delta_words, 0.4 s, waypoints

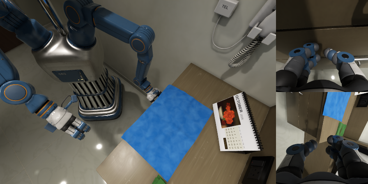R -220 469 97, 64 68 -36, 59 -73 -34, 20, tips 0 -22 116, 15 21 117, -15 20 117. L 143 806 349, 66 47 -59, -67 0 -75, 9, tips 0 16 116, 16 -16 118, -15 -15 118. Camera 1420, -2 88 48, 100 2 0

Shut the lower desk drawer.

R right 0t500500500i500501500m500500500 L right 5 near 6 tipaway 0 open 3t500500500i503495502m500500500
